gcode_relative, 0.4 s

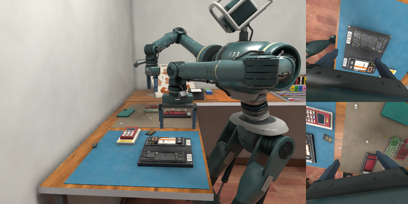R 362 -324 199, 1 0 -100, 0 -100 0, 110. L 412 127 132, 1 0 -100, 90 -43 1, 110. Base. Camera 756 898 429, -30 -92 -23, -95 32 -4

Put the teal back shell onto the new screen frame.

T2 G91 G1 X-25.2 Y82.2 Z18.5
